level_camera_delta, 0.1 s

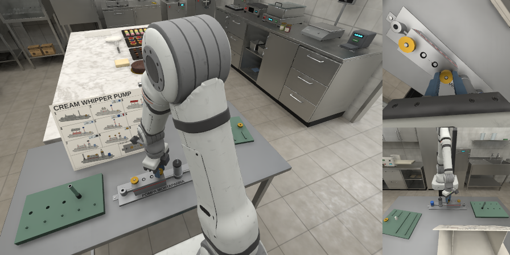R -126 632 419, 0 100 1, 36 -1 93, 27. Base. Camera 715, 0 68 73, 100 0 0

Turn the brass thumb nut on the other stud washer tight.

R500500499500534501512
